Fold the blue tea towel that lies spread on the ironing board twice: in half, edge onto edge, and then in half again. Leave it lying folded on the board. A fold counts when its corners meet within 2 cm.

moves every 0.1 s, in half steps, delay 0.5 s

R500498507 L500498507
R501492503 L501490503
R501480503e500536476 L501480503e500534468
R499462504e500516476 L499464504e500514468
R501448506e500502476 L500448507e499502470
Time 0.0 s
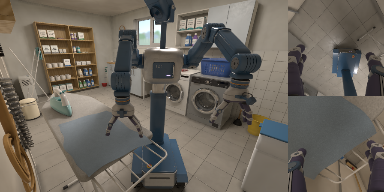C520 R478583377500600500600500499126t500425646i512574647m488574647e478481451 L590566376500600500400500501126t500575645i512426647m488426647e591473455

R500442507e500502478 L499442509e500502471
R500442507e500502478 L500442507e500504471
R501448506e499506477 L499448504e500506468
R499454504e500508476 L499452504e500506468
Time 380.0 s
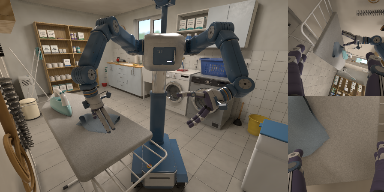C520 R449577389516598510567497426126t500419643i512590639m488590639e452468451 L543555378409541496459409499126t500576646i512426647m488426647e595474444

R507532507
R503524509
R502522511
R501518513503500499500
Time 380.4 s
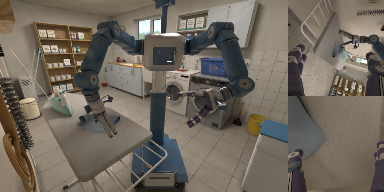C520 R452584387516598510567497426126t500419643i512590639m488590639e456475448 L543555378409541496459409499126t500576646i512426647m488426647e595474444

R502518516
hold
R500506517
hold
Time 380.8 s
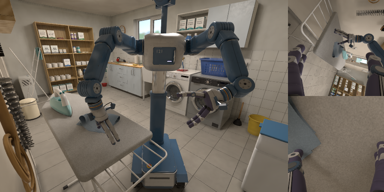C520 R453591387516598510567496426126t500419643i512590639m488590639e457480446 L543555378409541496459409499126t500576646i512426647m488426647e595474444

hold
hold
R506504519
R511502520
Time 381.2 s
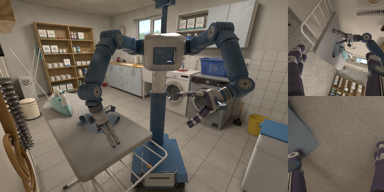C520 R454594386516598511568497426126t500418642i512590639m488590639e457483446 L543555378409541496459409499126t500576646i512426647m488426647e595474444

R515502520498502499500
R516502518
R516500516
R515500513
R515500510498502499500
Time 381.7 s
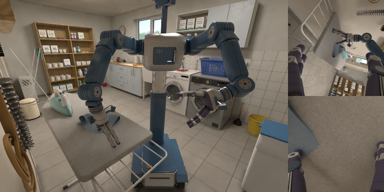C520 R454594387516598511568497426126t500418642i512590639m488590639e458482446 L543555378409541496459409499126t500576646i512426647m488426647e595474444

R515498510
R515498510
R514498512
R509500511
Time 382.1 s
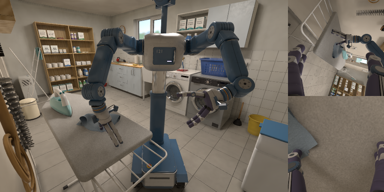C520 R457594388515598511568497426126t500417642i512590639m488590639e459480446 L543555378409541496459409499126t500576646i512426647m488426647e595474444

hold
hold
hold
hold
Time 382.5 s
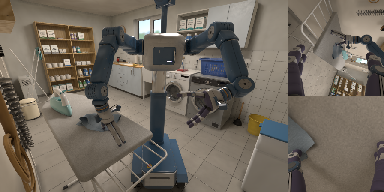C520 R460594389515598510568497426126t500417642i512590639m488590639e461479446 L543555378409541496459409499126t500576646i512426647m488426647e595474444

hold
hold
R497476508t500508504i500484508m500484508
R493454510t500510505
R477450516
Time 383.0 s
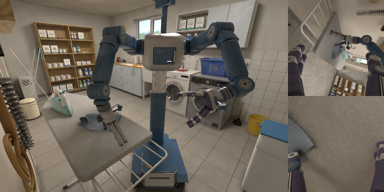C520 R461594389515598510568497426126t500417642i512590639m488590639e461478446 L543555378409541496459409499126t500576646i512426647m488426647e595474444

R461462525t500503501
R448470530t500499500
R445476531
R445478531
R449478528
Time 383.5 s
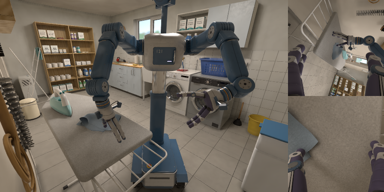C520 R459587390516598510567496426126t500426646i512576646m488576646e459472447 L543555378409540496460409499126t500576646i512426647m488426647e595474444

R467484521
hold
hold
hold
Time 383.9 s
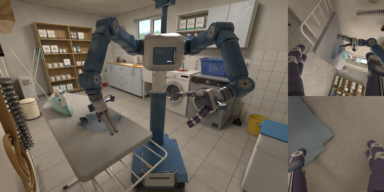C520 R449583395517598510567496426126t500424646i512574647m488574647e450467452 L543555378409541496459409499126t500576646i512426647m488426647e595474444

hold
hold
R484496513t500512500i500488500m500488500
R474496521
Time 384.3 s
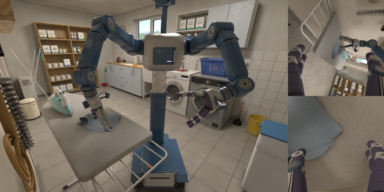C520 R445581397516598510567496426126t500424646i512574647m488574647e447466454 L543555378409541496459409499126t500576646i512426647m488426647e595474444

R466496525t500510499i500489499m500489499
R466498525t500507499i500490499m500490499
R466498525t500507500i500489500m500489500
R469496525t500506500i500495500m500495500
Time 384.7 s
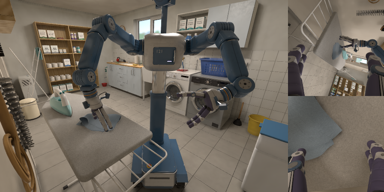C520 R445581397516598510567496426126t500427646i512572647m488571647e447466454 L543555378409541496459409499126t500576646i512426647m488426647e595474444

R480496518t500507500i500495500m500495500
Rt500507500i500496500m500497500
Rt500501500i500494500m500494500
Rt500500499i500498500m500498500
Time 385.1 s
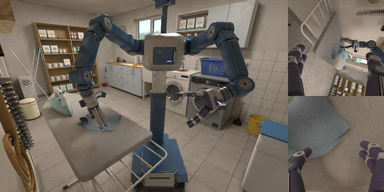C520 R439581401517598510567496426099t500440646i512556647m488556647e441465457 L543555378409541496459409499126t500576646i512426647m488426647e595474444

Rt500502499
Rt500507500i500495500m500495500
Rt500502500i500501500m500501500
Ri500501500
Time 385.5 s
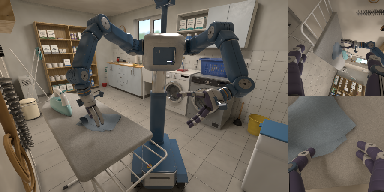C520 R436581402516598510567496426087t500447646i512551647m488551647e439465458 L543555378409541496459409499126t500576646i512426647m488426647e595474444

hold
hold
hold
R488496514t500505500i500495500m500495500
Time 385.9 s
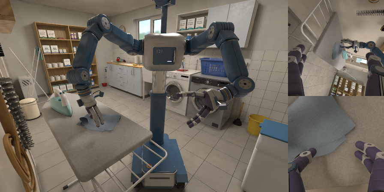C520 R436581402516598510567496426083t500449646i512549647m488549647e439465458 L543555378409541496459409499126t500576646i512426647m488426647e595474444

R484496520
R485496519t500505500i500495500
Ri500496500m500495500
Rt500502500i500497500
Rt500497500i500499500m500499500
Rt500505500i500494500m500495500
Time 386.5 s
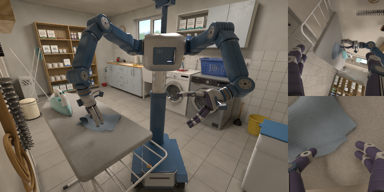C520 R435581403516598510567496426078t500452645i512547647m488547647e438465459 L543555378409541496460409499126t500576646i512426647m488426647e595474444

Rt500503500i500499500m500499500
Rt500506500i500496500m500495500
Rt500501500i500501500m500501500
Rt500505500i500495500m500495500
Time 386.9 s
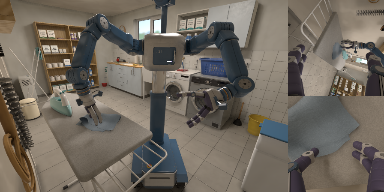C520 R435581404516598510567496426073t500454645i512543647m488543647e437465460 L543555378409541496459409499126t500576646i512426647m488426647e595474444

R490496515t500505500i500495500m500495500
R484496520
R485496519t500501500i500499500m500499500
Rt500506499i500496499m500496499
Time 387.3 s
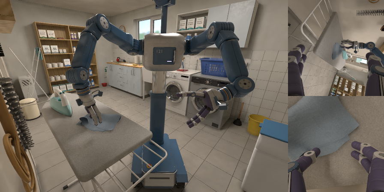C520 R435581404516598510567496426066t500458646i512540647m488540647e437465460 L543555378409541496459409499126t500576646i512426647m488426647e595474444

Rt500503500i500498500m500498500
Rt500505500i500496500m500496500
Rt500499500i500500501m500500501
Rt500499500m500501500
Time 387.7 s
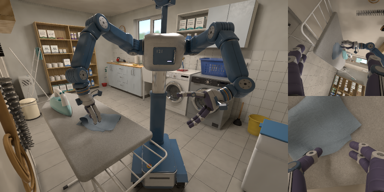C520 R433581406516598510567496426057t500462646i512536647m488536647e435464461 L543555378409541496459409499126t500576646i512426647m488426647e595474444

Ri500501500
hold
R496498509501502503500t500497500i500502500m500502500
R495502511497510508500m500502500
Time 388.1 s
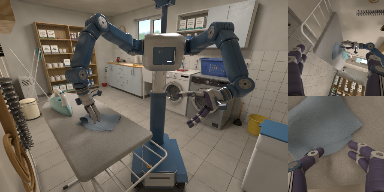C520 R433581406516598510567496426051t500466645i512534647m488533647e435464461 L543555378409541496459409499126t500576646i512426647m488426647e595474444

R493508514495520514500t500498500i500502500
R492510516494524515500
R490510518496526517500
R492510519495526518500
R493512517495526518500
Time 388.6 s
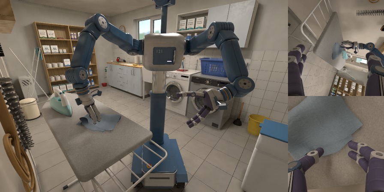C520 R433581406516598509567497426054t500464645i512535647m488535647e435464461 L543555378409541496459409499126t500576646i512426647m488426647e595474444

R493512517493524517500
R492510519494524515500
R492510519496526517500
R493510517496524517500
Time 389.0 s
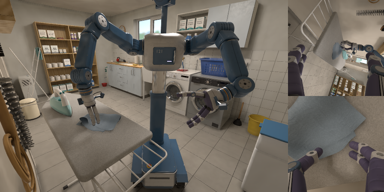C520 R432584408507600504554500416057t500462645i512536647m488536647e435462462 L543555378409541496459409499126t500576646i512426647m488426647e595474444

R496506517498516511500
R497500512
hold
hold
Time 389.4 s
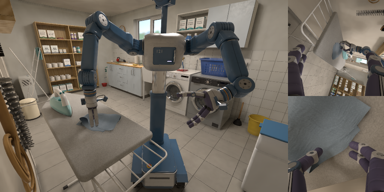C520 R431587409496600499539501408057t500462645i512536647m488536647e436461462 L543555378409541496459409499126t500576646i512426647m488426647e595474444

hold
hold
R497496512
hold
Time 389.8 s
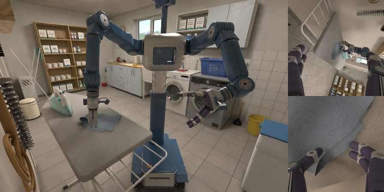C520 R430588410490599498530502405057t500462645i512536647m488536647e438462461 L543555378409541496459409499126t500576646i512426647m488426647e595474444

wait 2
R495502511
R495508511
R498512511
R498510511
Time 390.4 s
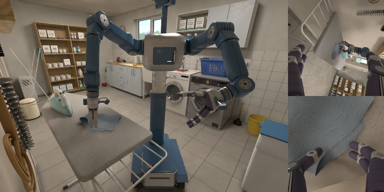C520 R430588410490600499530502405057t500462645i512536647m488536647e437462461 L543555378409541496459409499126t500576646i512426647m488426647e595474444

R496508509
R496508509
R496508509
R496508509
hold
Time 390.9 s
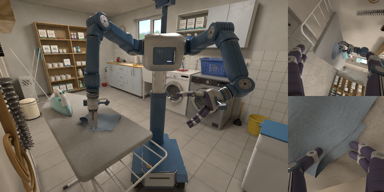C520 R430591410490600499530502405057t500462645i512536647m488536647e438463460 L543555378409541496459409499126t500576646i512426647m488426647e595474444

Ri500501500
hold
Ri500502500
hold
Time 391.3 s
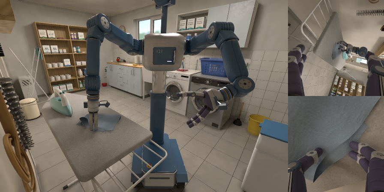C520 R430593410490600499530502405057t500462645i512536647m488536647e438465459 L543555378409541496459409499126t500576646i512426647m488426647e595474444

hold
Ri500502501
Rt500500501
hold
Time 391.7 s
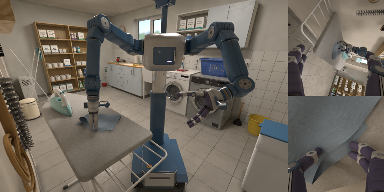C520 R430593410490600498530501405057t500462645i512536646m488536647e438465459 L543555378409541496460409499126t500576646i512426647m488426647e595474444

R495502511501498503500t500490501i500513501m500510500
R492502512501492503500t500482500i500521500m500516500
R491502513502488501500t500480499i500524499
R488502514502486501500t500482498i500524498
R488502514502486501500t500489498i500519498
R489500512501486503500m500501500
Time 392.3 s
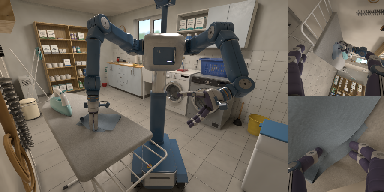C520 R430593410490599498530501405057t500462646i512536646m488536647e439465459 L543555378409540496460409499126t500576646i512426647m488426647e595474444

R489498512501486503500t500498500
R489498512501488503500t500501500i500506499
R489498512502490501500t500508501i500500501m500498500
R491498513502490501500t500515501i500491501m500494500
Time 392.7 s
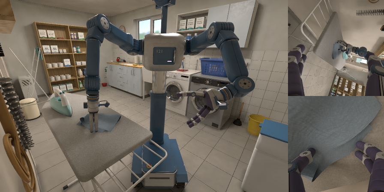C520 R429593411490599498539502408094t500442645i512554646m488551647e437465460 L543555378409541496459409499126t500576646i512426647m488426647e595474444

R491498513502490501500t500521501i500484502m500489500
R490498515501490503500t500527499i500477502m500484500
R489498512499490502500t500521499
R492500512t500512499i500487501m500493500
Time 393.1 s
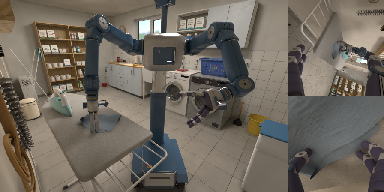C520 R428594411490599497547502412101t500439644i512562645m488552647e435465461 L543555378409541496460409499126t500576646i512426647m488426647e595474444

Rt500501500i500493500m500499500
Rt500505500i500489499m500494499
Rt500503500i500490499m500495499
Rt500502500i500492499m500496499
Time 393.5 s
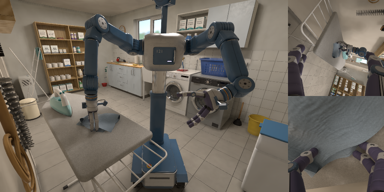C520 R427593412490599496553502415067t500461645i512551647m488540647e434465462 L543555378409540496460409499126t500576646i512426647m488426647e595474444

Ri500495500m500498500
hold
hold
Rt500500501m500500501
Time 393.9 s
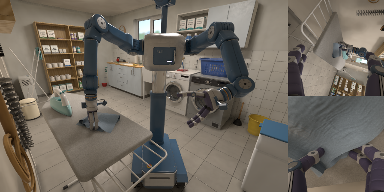C520 R427593411491599495555501416054t500467645i512543647m488534646e434465462 L543555378409540496460409499126t500576646i512426647m488426647e595474444

hold
R495498514i500498500
R495496514
Ri500498500
R497496512
hold
Ri500498500
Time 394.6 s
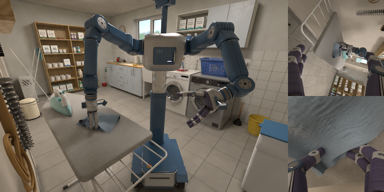C520 R426593412490599496555502416050t500468645i512539647m488531647e434465462 L543555378409540496460409499126t500576646i512426647m488426647e595474444

hold
Rm500499500
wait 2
R497494512t500493501i500504501m500507501
R497492512t500480501i500515501m500520501
R497490512t500473500i500522500m500528500
R497488512t500475499i500519499m500524499
R497488512t500484498
R497490512t500493499
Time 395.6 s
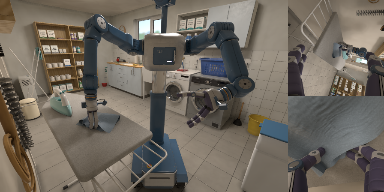C520 R426593412490599496555502416049t500468646i512537647m488531647e434465462 L543555378409541496459409499126t500576646i512426647m488426647e595474444

hold
Rt500501500
hold
hold
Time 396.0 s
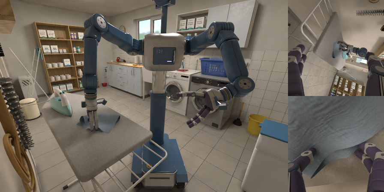C520 R426592412491599496555502416099t500441646i512558647m488557648e433464463 L543555378409541496459409499126t500576646i512426647m488426647e595474444

hold
R498470511
R502448508503500499500
R512446496503500495500
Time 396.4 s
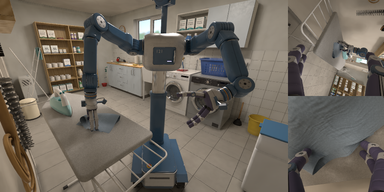C520 R426591412491599496555502416105t500438645i512560647m488561647e433464463 L543555378409541496459409499126t500576646i512426647m488426647e595474444

R528462483507500490500
R537474470509500487500
R543480466510500485500
R544482464510500482500
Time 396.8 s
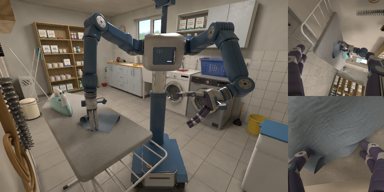C520 R426588411490599496555502416105t500439645i512560647m488561647e432461465 L543555378409541496459409499126t500576646i512426647m488426647e595474444

R540482469508498484500
R526486484505500489500
R508492498501500496500
hold
